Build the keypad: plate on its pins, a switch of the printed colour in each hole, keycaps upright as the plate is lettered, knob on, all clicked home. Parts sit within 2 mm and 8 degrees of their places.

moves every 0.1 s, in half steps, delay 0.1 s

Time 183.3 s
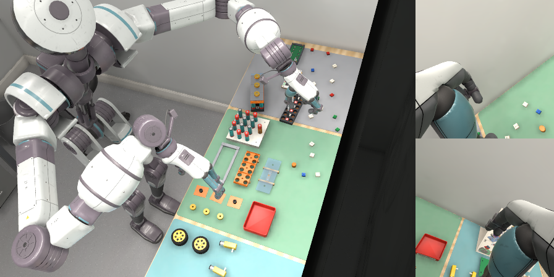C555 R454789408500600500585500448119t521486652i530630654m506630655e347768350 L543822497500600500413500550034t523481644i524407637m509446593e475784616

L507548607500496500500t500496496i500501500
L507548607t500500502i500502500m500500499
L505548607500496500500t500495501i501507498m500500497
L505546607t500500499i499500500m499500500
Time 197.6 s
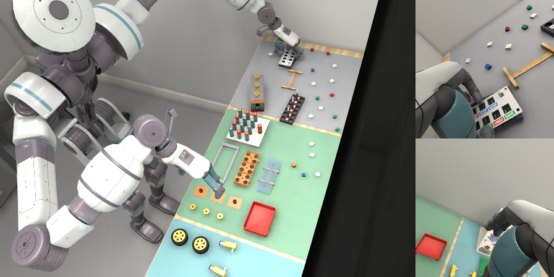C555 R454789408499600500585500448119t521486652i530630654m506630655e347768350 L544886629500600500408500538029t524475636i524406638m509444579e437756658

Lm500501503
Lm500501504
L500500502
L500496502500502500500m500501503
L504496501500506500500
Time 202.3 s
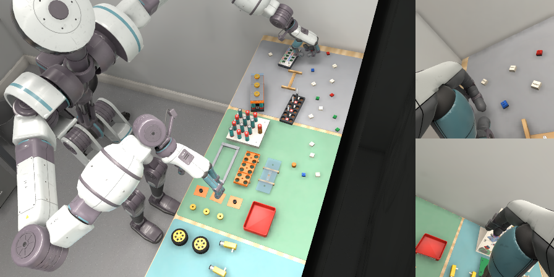C555 R454789409500600500585500448119t521486652i530630654m506630655e347768350 L563875615500600499401500511003t524461633i527428635m509446593e444763654

L530542478502482500500
L509528494t500498499i500502499
Lt500497498i501504498m500501497
Lt500498500i500501500m500501500
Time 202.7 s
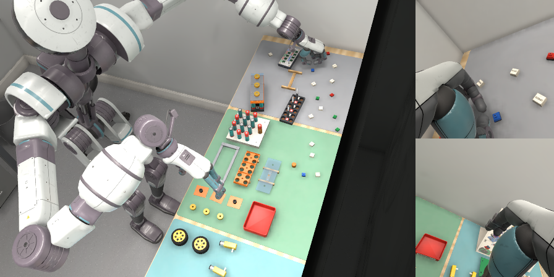C555 R455790408499600500585500448119t521486652i530630654m506630655e347768350 L571883609499600499400499495000t524456633i527429635m509445593e449776648

Lt500499500i500501500m500501500
Lt500500501i500498501
L502502500i500498501
L502502500
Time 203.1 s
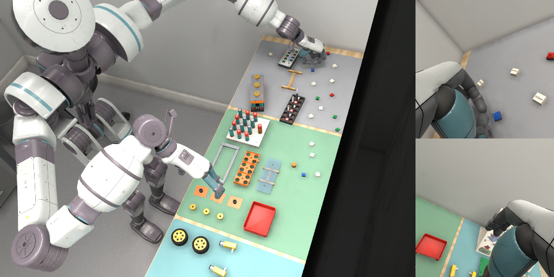C555 R454789408500600500585500448119t521486652i530630654m506630655e347768350 L570883609500600500400500495000t524455633i527431635m509446592e449775648

L502502500
L502500500
hold
hold
hold
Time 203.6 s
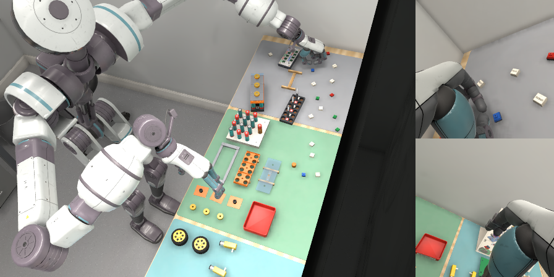C555 R454789408499600500585500448119t521486652i530630654m506630655e347768350 L571883609500600500400500495000t524455633i527429636m509446592e449776648

L500512490e507502494
L500524482500498498500
L500530482
L500526490
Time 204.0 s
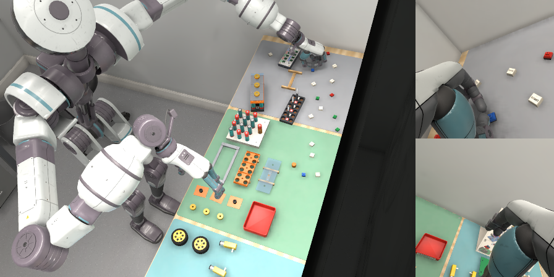C555 R454790408499600500585500448119t521486652i530630654m506630655e347769350 L571886607500600500400500494000t524455633i527429636m509446592e450777647

L501516496
hold
hold
Lt500499500i500502500
Lt499495500i500505500
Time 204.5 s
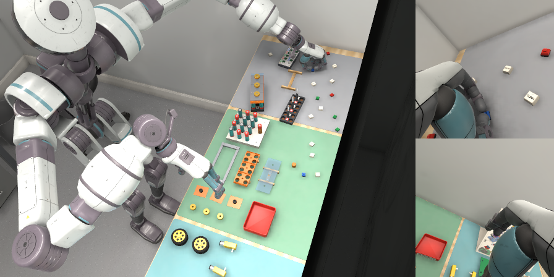C555 R454789409500600500585500448119t521486652i530630654m506630655e347768350 L571889606500600500400500494000t524455633i527429636m509446592e451779646

Li500505500
Lt500500501i501504500
Lt501499498i501502498
Lt501497497i501503497m500500497
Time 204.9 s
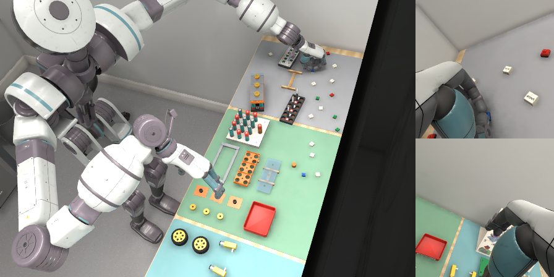C555 R454789408500600500585500448119t521486652i530630654m506630655e347768350 L571889606501600500400501494000t524453634i527432636m509446592e451779646

Lt501496497m500501496
L500500500t500495498i500504498
Lm500500496
Lm500500496
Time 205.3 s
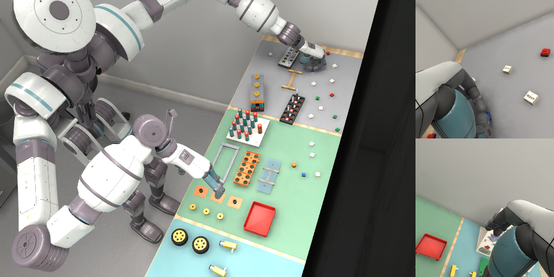C555 R454789408499600500585500448119t521486652i530630654m506630655e347768350 L571889606500600500400500494000t524453633i528432635m509447589e451779646

Lm500500496
Lt501497499i501503499m500500496
Li500502499m500499497
Lm500498499
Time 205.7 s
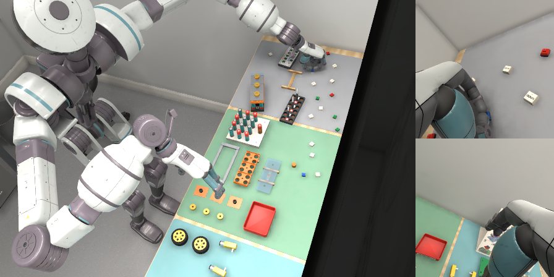C555 R454789408499600500585500448119t521486652i530630654m506630655e347768350 L571889606500600500400500494000t524453633i527432635m509447585e451779646

Lm500499501
L498500500m500500502
hold
hold
